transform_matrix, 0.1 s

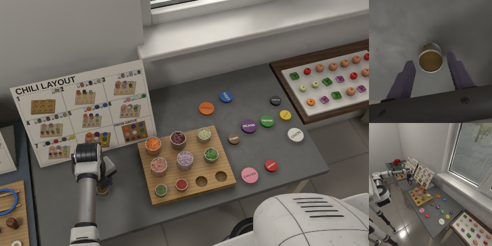R 628 312 49, 0 0 -100, 38 -93 0, 49. Base. Camera 109 241 1165, 50 -20 -84, -33 -94 3
matrix: 0.926 0.377 0.003 0.628 0.377 -0.926 -0.002 0.312 0.002 0.003 -1.000 0.049; gripper: 0.049
base: 0.000 0.000 0.000

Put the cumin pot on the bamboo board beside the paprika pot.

matrix: 0.926 0.377 0.003 0.628 0.377 -0.926 -0.002 0.311 0.002 0.003 -1.000 0.038
